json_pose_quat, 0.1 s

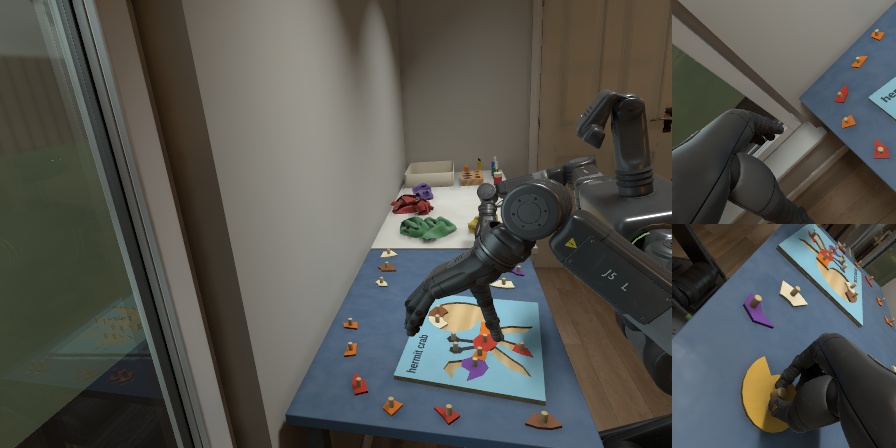R 307 -482 22, 0 0 -100, 8 100 0, 2, tips 15 34 124, 16 58 126, 7 44 74, -10 40 66, -21 39 59. L 419 419 283, 0 0 -100, -98 19 0, 96, tips 15 12 123, 21 -106 124, 4 -106 125, -13 -107 122, -28 -104 102. Base. Camera 407 981 639, 29 -91 -30, -96 -27 -11
{"right": {"position": [0.307, -0.482, 0.022], "rotation": [0.002, 0.041, 0.999, -0.001], "gripper": 0.002, "thumb": [0.015, 0.034, 0.124], "index": [0.016, 0.058, 0.126], "middle": [0.007, 0.044, 0.074], "ring": [-0.010, 0.040, 0.066], "little": [-0.021, 0.039, 0.059]}, "left": {"position": [0.419, 0.419, 0.283], "rotation": [0.001, -0.635, 0.773, 0.001], "gripper": 0.096, "thumb": [0.015, 0.012, 0.123], "index": [0.021, -0.106, 0.124], "middle": [0.004, -0.106, 0.125], "ring": [-0.013, -0.107, 0.122], "little": [-0.028, -0.104, 0.102]}, "base": [0.000, 0.000, 0.000]}

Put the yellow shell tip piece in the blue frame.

{"right": {"position": [0.307, -0.482, 0.028], "gripper": 0.000, "thumb": [0.016, 0.041, 0.122], "index": [0.017, 0.050, 0.123], "middle": [0.007, 0.044, 0.072], "ring": [-0.010, 0.041, 0.065], "little": [-0.021, 0.040, 0.058]}, "left": {"rotation": [0.000, -0.635, 0.773, 0.000]}}
